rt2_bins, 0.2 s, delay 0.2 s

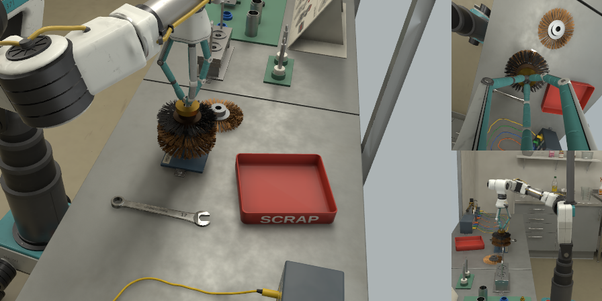R 466 23 175, 0 0 -100, 100 4 0, 12, tips 0 -12 199, 11 6 199, -11 7 199. Base. Camera 764 -742 767, -19 72 -67, 95 32 7

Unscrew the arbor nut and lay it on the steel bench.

0 127 127 140 128 128 128 255 128 128 128 127 128 127 128 127 128 128 128 128
